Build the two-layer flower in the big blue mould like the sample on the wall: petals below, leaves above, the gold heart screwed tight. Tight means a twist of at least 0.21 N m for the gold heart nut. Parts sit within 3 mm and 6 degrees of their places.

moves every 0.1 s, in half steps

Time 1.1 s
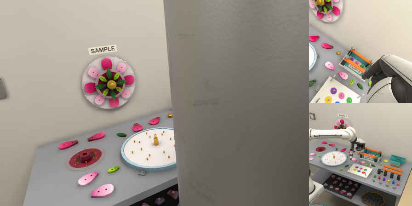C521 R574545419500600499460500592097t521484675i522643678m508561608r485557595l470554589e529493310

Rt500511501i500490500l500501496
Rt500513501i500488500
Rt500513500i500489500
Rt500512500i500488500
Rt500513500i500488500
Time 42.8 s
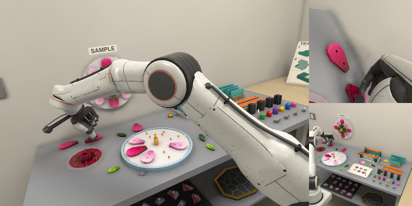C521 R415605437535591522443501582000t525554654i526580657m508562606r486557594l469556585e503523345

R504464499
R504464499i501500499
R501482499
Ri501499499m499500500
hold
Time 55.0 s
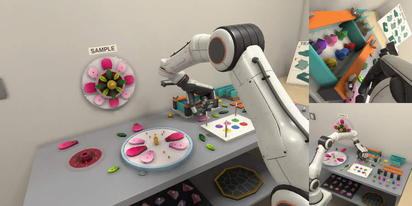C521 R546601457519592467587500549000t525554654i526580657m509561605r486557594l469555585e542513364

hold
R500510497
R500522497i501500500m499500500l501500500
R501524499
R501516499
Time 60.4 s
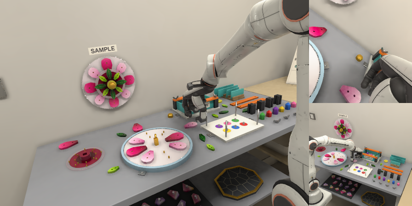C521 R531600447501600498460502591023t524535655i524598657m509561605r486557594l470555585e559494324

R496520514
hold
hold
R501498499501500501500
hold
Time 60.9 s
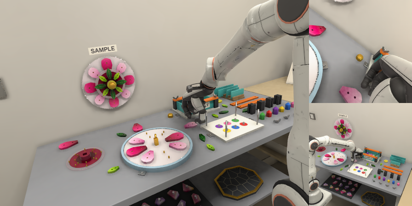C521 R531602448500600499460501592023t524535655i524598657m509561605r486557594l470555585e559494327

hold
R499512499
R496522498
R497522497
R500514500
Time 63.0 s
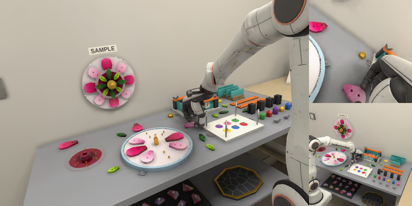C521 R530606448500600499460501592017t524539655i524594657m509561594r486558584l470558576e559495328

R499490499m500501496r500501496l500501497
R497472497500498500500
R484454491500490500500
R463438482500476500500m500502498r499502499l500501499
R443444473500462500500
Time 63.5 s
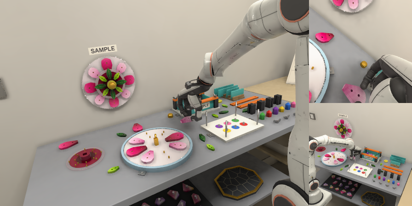C521 R525596445501600500448501586018t524539655i524594657m509563590r486559580l469559573e559494325

R427460466500450500500
R420480462499446501500r500502499
R418494463499444501500
R421508463497444503500
R425518465497448503500
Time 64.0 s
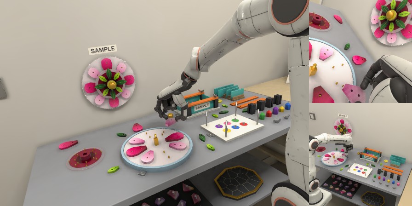C521 R504593435502600500413501549018t524539655i524594657m509564589r486561579l469560572e557494327

R439524471498460504500
R459528481498474504500
R479522489497486503500
R492510494
hold
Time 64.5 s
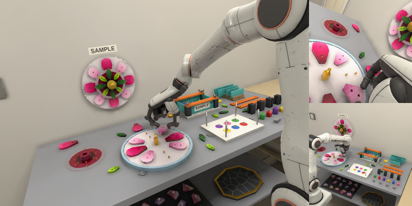C521 R495598432501600499406501533018t524539655i524594657m509564589r486561579l469560572e554496333

hold
hold
R503504500
R501510499
R501512499
R501512499
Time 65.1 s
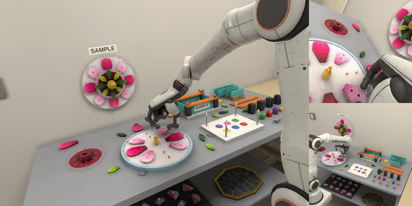C521 R495600432500600499406501534018t524539655i524594657m509564589r486561579l469560572e554496334

R501512499
R501512499
hold
hold
Rt501512495i502488495
R501498499t500504499i500496499
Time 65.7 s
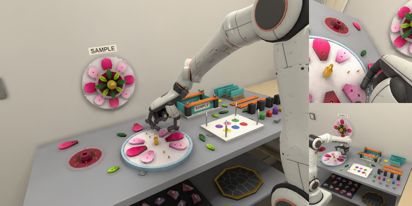C521 R495602432500600499406500534018t524539655i524594657m509564589r486561579l469560572e554496335

Rt500499500i500501500
R500494500t500498500
R494484503500498500500t500497500i500503500
R484476509500492500500t500496500i500504500m500499502r500499501l500499501
R459472526500478500500t499494500i499506500m500499508r500496504l501497504
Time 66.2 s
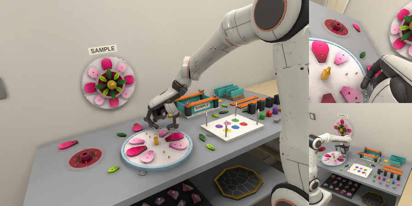C521 R494600433500600499405500531022t524537655i524597657m509564589r486561580l469559572e553497335

R435474542500464500500m500499508r500497509l501496506
R422488551500456500500m500500509r500500507l501498507
R421498552501454501500m500500508r500499505
R424508550501456501500m500499507r500500503l501500502
R431514546500460503500m500499505r500500503l500500502
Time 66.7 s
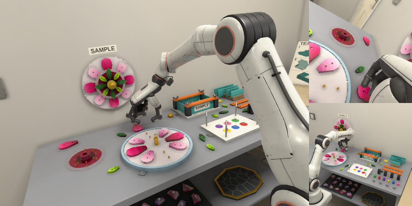C521 R474597446501600499400501492029t523532655i523601657m509562603r486558589l469556580e542510359

R443520538500468503500r500500503l500500502
R462524526501480501500r500500503l500500502
R479518513501490501500l501500502
R493508504r500499502l501500502
hold
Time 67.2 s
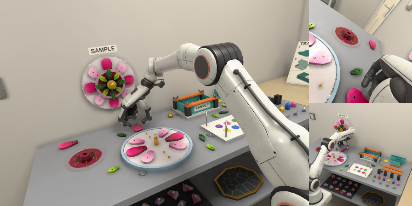C521 R464602452501600499403501474028t523532655i523601657m509561605r486558593l470556583e535523372

hold
hold
R501508499
R501518499
R501520499
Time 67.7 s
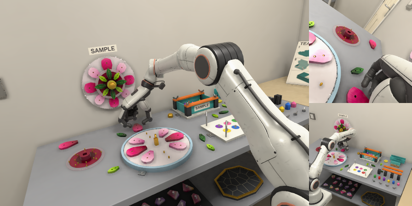C521 R464604452500600500403500474028t523532655i523601657m509561605r486557594l470556584e535523372

R501514499
R501506499
hold
hold
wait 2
Rt501504499i501496499
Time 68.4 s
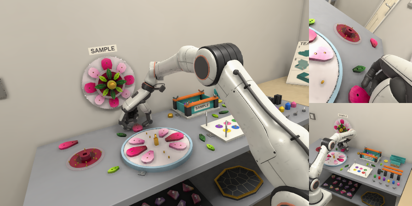C521 R464607452500600499403500475028t523532655i523601657m509561605r486557594l470556584e534523372

hold
Rt500504500i500496500
Rt500503500i499499500
Rt500506498i500495498m500500498r499500499l500500499
Rt501511497i502489496m500500496r500500496l500500496
Rt502516495i503484494m500499495l501500496
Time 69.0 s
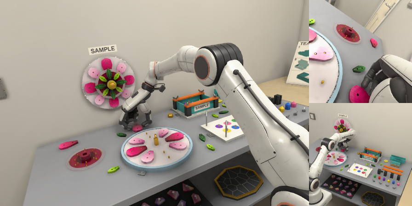C521 R464607452500600499403500475024t523535655i524598657m509562603r486557592l470556583e534523372

Rm500500495r500500496l501501496
Rm500500495r500500496l501501497
R501496499m500500496r500500496l501501497
Rm500500496r500501496l500501497
Rm500500496r500501496l500501497
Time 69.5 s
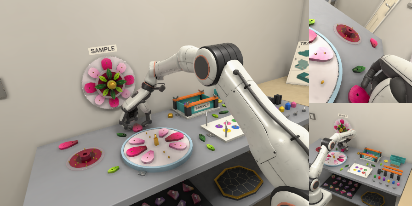C521 R464606452500600499403500474023t524535655i524598657m509561596r486557586l470557577e535523372

hold
Rm500500496r499501496l500501497
hold
R503488497m500501497r499501497l500501498
R506472492500498500500m500502498r500502498
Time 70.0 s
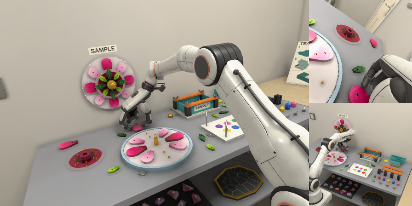C521 R464606452500600499403500474024t524535655i524598657m509562591r486558581l469559573e535523372

R514454474
R524440449500496500500
R537434424500492500500r499502499
R546442408500490500500
R551454398497490500500
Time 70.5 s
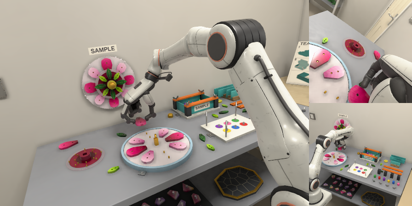C521 R471591437500600501405500469024t524535655i524598657m509563589r485561579l469559573e541509357

R553466394496490498500
R554476393496488498500
R556484391496488498500
R556494388496490498500
R554506390497490497500
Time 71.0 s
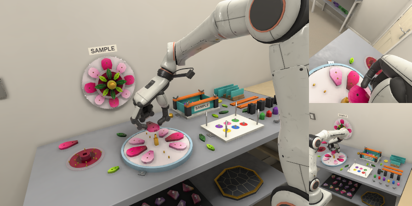C521 R486585408499600501408499460024t524535655i524598657m509563589r485561579l469559573e552496332

R550524397497488497500
R543544410496490498500
R532552437496494498500
R517548466
R506532489496498498500
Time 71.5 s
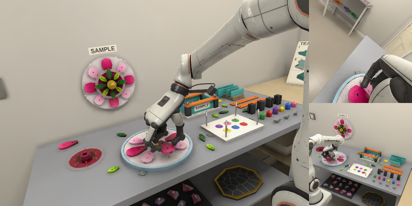C521 R496595388499600501411500454024t524535655i524598657m509563589r485561579l469559573e558493317

R503514497
hold
hold
hold
R500506500500504500500
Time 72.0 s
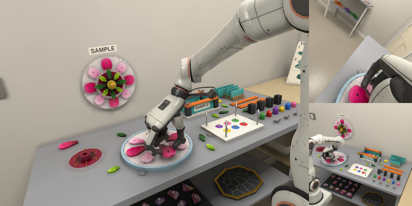C521 R496598387500600499411500454024t524535655i524598657m509563589r485561579l469559573e557493319

R501512501500508500500t500517494m500501500
R501514499
R501512499
R500510500
R500510500
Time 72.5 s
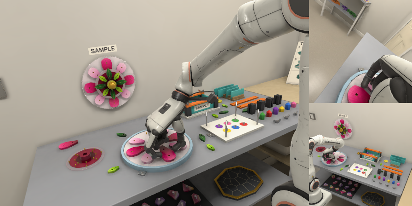C521 R496601387500600499410500457025t523535655i524598657m509564589r485561579l469559573e557493319

R501510499
hold
hold
R501500499
R501492499500500500500
R501486499
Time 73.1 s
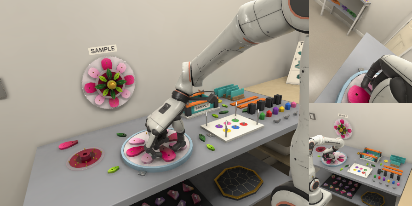C521 R496600387500600499410499457024t523535655i524598657m509564589r485561579l469559573e557493319

R503482500
hold
R500496500
hold
hold
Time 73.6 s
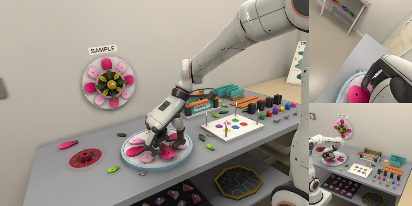C521 R496599387500600499410499457024t523535655i524598657m509564589r485561579l469559573e558493318

R501500501500518500500
R501502504500532500500
R501502501500522500500
R501502499
R501506499501502501500
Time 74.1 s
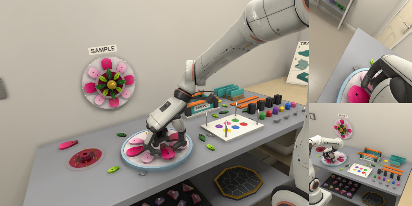C521 R496600388500600499404500471024t523535655i524598657m509564589r485561579l469559573e559493315

R501510499
R501514499
R500512500t503516494
R501508499
hold
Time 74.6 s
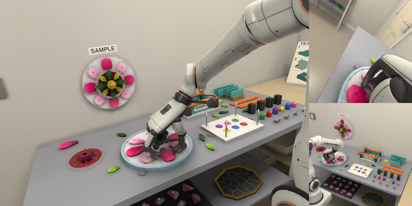C521 R496602388499600499404499472024t522536655i524598657m509564589r485561579l469559573e559493315

hold
Rt502508497i501492497
R501500499t499500500i500499500
R501498499t500499500i500501500
R500496500t500498500i500502500
R490490504501502499500t500497500i500503500
R474482510501506499500t500497500i499503500m500498506r500498505l501498503
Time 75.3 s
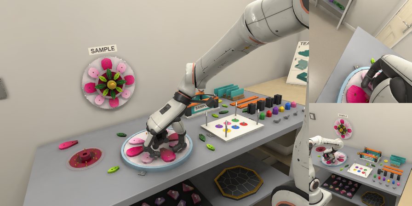C521 R495601388500600499404500472027t522534655i524599657m509564589r485561579l469559573e559493315

R448478520500514500500t501498500m500499508r500499505l501497504
R423480528500522500500m500499508r501496507l501497508
R407484535500528500500m500500508r500498508
R397486538501534501500m500499507l501499505
R393490539503536503500m500499506r500501505
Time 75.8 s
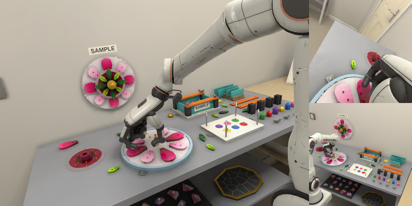C521 R474597396502600498400502494029t523532655i523601657m509562602r486557590l470556581e554494322

R393492539504534504500r500500503l500500503
R392494541504534504500m500500502r500500503
R392496541504536504500
R393496539504536504500l501500501
R393496539504536504500
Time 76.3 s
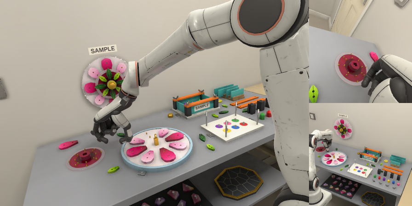C521 R444597407502600498404503527028t523532655i523601657m509562605r486557594l469556584e541497332

R392498541504534504500
R392502541504534502500
R394502541504536502500
R393502539504536504500
R392504541504534504500
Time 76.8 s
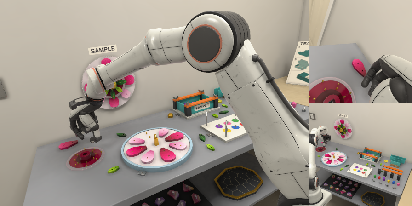C521 R414598418502600497418503557028t523532655i523601657m509562605r486557594l470555585e522508342

R394508541505534503500
R404510537504532502500
R415510533504526502500
R438512526504518502500
R461514516504512502500
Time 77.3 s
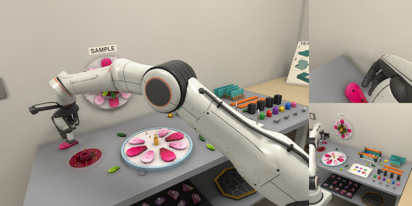C521 R390601426502600498435503576028t523532655i523601657m509562605r486557594l470555585e500530350

R481508509
hold
hold
hold
hold
